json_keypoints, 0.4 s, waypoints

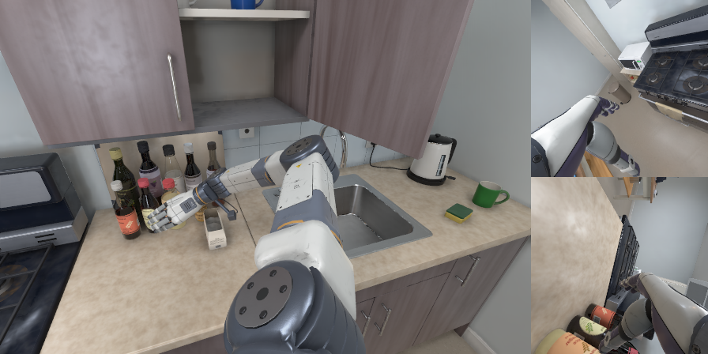R 496 -671 156, 73 -35 -58, 37 92 -9, 96, tips 15 -12 123, 21 106 124, 4 106 125, -13 107 122, -28 104 102. L 585 219 618, 0 0 -100, -100 0 0, 96, tips 15 12 123, 21 -106 124, 4 -106 125, -13 -107 122, -28 -104 102. Base. Head -78 30. Camera 68 -89 683, 18 -85 -50, -98 -20 0
{"right": {"points": [408.3, -628.5, 226.1, 474.7, -724.2, 161.4, 518.1, -617.1, 151.4], "thumb": [15.0, -12.1, 123.1], "index": [21.1, 105.7, 124.2], "middle": [4.0, 106.4, 125.3], "ring": [-12.5, 106.7, 121.6], "little": [-28.1, 104.4, 102.2]}, "left": {"points": [585.0, 218.9, 738.1, 527.0, 218.8, 618.1, 643.0, 218.8, 618.1], "thumb": [15.1, 12.0, 123.1], "index": [21.1, -105.7, 124.2], "middle": [4.0, -106.2, 125.3], "ring": [-12.5, -106.9, 121.5], "little": [-28.1, -104.4, 102.2]}, "base": [0.0, 0.0, 0.000], "head": [-1.368, 0.520]}

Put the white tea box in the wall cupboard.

{"right": {"points": [368.6, -689.9, 228.5, 378.6, -783.9, 134.5, 465.7, -707.4, 138.8], "thumb": [14.9, -12.0, 123.1], "ring": [-12.6, 106.7, 121.6]}, "left": {"points": [585.1, 219.1, 737.8, 527.1, 219.1, 617.8, 643.1, 219.1, 617.7]}, "base": [-0.1, 0.1, 0.000]}
